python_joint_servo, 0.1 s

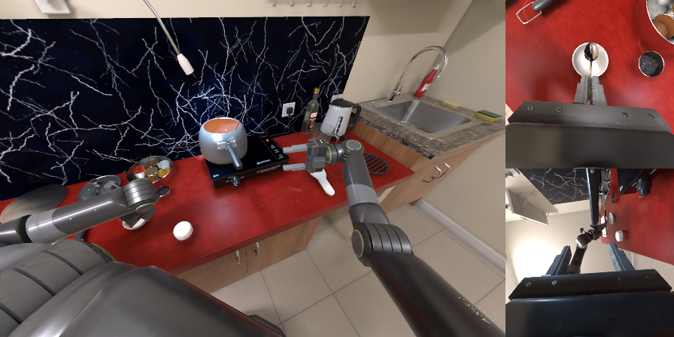R joints 58 -3 47 90 -100 14, 582 99 1049, -42 90 -12, 2 -12 -99, 65. L joints -21 70 133 34 -106 -58, 273 529 891, 0 56 -83, 100 0 0, 6. Torso joints 700. Camera 131 35 1417, 67 28 -68, 39 -92 0
right.servo_j([1.019, -0.059, 0.829, 1.573, -1.745, 0.246])
right.gripper.move(0.065)
left.servo_j([-0.365, 1.221, 2.324, 0.595, -1.857, -1.018])
left.gripper.move(0.006)
torso.move(0.700)

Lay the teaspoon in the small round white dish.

right.servo_j([1.010, -0.060, 0.849, 1.573, -1.747, 0.259])
left.servo_j([-0.369, 1.228, 2.322, 0.599, -1.848, -1.015])
left.gripper.move(0.000)
